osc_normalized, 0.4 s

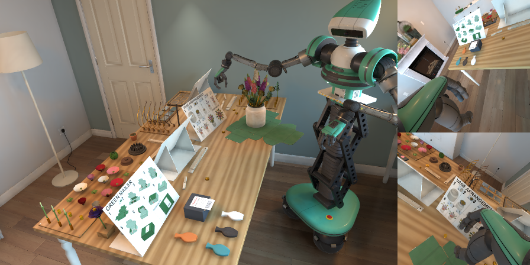R 535 -574 372, -10 32 -94, 73 -62 -29, 36, tips 15 21 124, 24 73 125, 6 72 126, -10 40 66, -22 39 60. L 418 318 325, 0 0 -100, -100 0 0, 28, tips 15 -25 124, 24 -68 126, 6 -69 125, -10 -40 66, -21 -39 60. Base. Camera 1405 1217 1152, -30 -81 -50, -92 39 -9

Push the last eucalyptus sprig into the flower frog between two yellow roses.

[-0.293, -0.223, 0.078, -0.022, 0.008, -0.067, 0.12, -0.001, -0.016, 0.000, 0.000, 0.019, 0.000, 0.000, 0.018, 0.000, 0.000, 0.000, 0.000, 0.000, 0.000, 0.000, 0.000, 0.000, 0.000, 0.000, 0.000, 0.000, 0.41, 0.000, 0.000, 0.000, 0.000, 0.000, 0.000, 0.000, 0.000, 0.000, 0.000, 0.000, 0.000, 0.000, 0.000, 0.000, 0.000, 0.000, 0.000]
